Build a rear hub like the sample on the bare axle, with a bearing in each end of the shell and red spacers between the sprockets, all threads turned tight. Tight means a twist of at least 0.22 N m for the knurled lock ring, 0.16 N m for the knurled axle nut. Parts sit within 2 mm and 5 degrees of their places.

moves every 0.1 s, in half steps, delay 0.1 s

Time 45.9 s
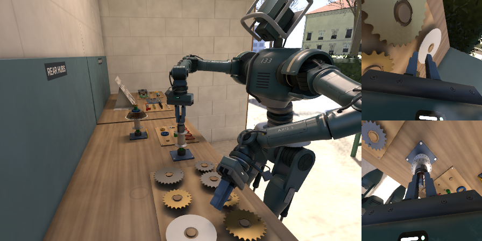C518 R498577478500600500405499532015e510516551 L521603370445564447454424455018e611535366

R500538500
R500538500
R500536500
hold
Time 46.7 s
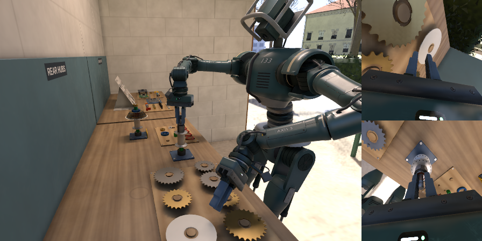C518 R498578478499600500405499532015e510517551 L519604369445564447454424455018e610536366

L467536477
L472530481500500500500
L481522487
L488512491
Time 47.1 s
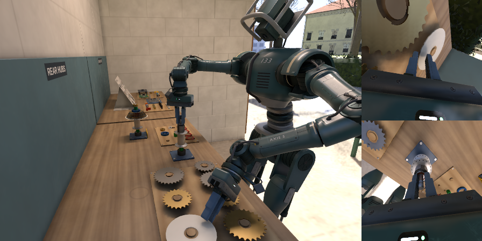C518 R498578478499600500405499532015e510517551 L514610365445564447454423455018e605539367

L493508496
hold
hold
L496502499500500500482
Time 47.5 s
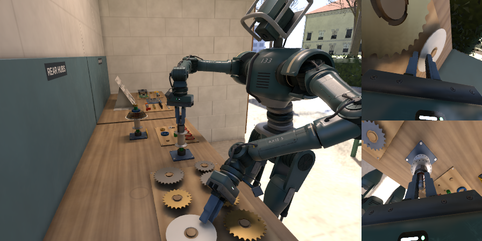C518 R498578478499600500405499532015e510517551 L513611364445564447454423455018e604540368

hold
hold
hold
L500512498
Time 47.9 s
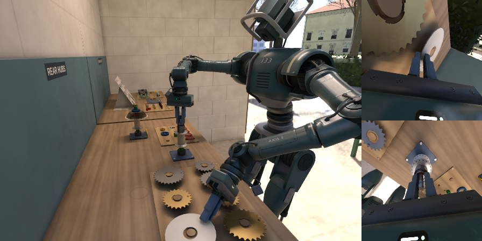C518 R498578478499600500405499532015e510517551 L513609364444563446455422456009e604540368

hold
hold
R500514500 L499500498495500503500
R500490500502500499515 L497486497487500511500
R500458500 L497474497481500518500
